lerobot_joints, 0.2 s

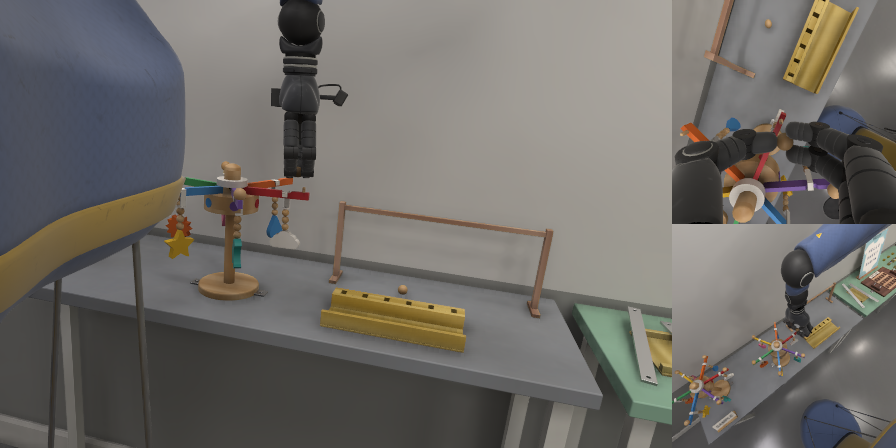R joints 109 31 -116 119 -71 6 -25, 651 -127 249, 1 -4 -100, -94 -34 1, 8, tips 0 -19 158, 15 11 160, -15 13 160. Torso joints 789. Base. Camera -210 -390 404, 94 20 -26, 23 -97 9
{"j1.pos": 109.3, "j2.pos": 31.2, "j3.pos": -116.5, "j4.pos": 119.1, "j5.pos": -70.6, "j6.pos": 5.8, "j7.pos": -24.9, "grip.pos": 6, "thumb_x.pos": 0.0, "thumb_y.pos": -18.8, "thumb_z.pos": 158.3, "index_x.pos": 15.2, "index_y.pos": 10.9, "index_z.pos": 160.0, "middle_x.pos": -15.2, "middle_y.pos": 13.4, "middle_z.pos": 160.1, "t1.pos": 788.8, "forward.pos": 0.0, "left.pos": 0.0, "turn_left.pos": 0.0}

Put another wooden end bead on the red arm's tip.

{"j1.pos": 109.5, "j2.pos": 31.1, "j3.pos": -117.4, "j4.pos": 119.0, "j5.pos": -69.3, "j6.pos": 5.9, "j7.pos": -25.0, "grip.pos": 3, "thumb_x.pos": 0.0, "thumb_y.pos": -16.7, "thumb_z.pos": 157.5, "index_x.pos": 15.2, "index_y.pos": 9.2, "index_z.pos": 159.3, "middle_x.pos": -15.2, "middle_y.pos": 11.7, "middle_z.pos": 159.5, "t1.pos": 788.5, "forward.pos": 0.0, "left.pos": 0.0, "turn_left.pos": 0.0}
